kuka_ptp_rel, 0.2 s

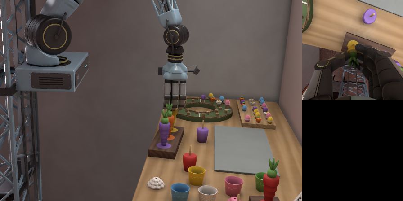R joints -35 33 -29 130 38 25 61, 535 86 143, 0 0 -100, 7 -100 0, 20, tips 0 -21 175, 30 15 176, 0 23 179, -30 14 176. Torso joints 582. Base. Camera 416 -1494 636, 2 96 -29, 100 -1 3

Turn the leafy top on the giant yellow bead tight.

PTP_REL {A1 -4.27, A2 1.45, A3 -5.11, A4 0.21, A5 6.19, A6 1.83, A7 16.80}
GRIP(5.7)
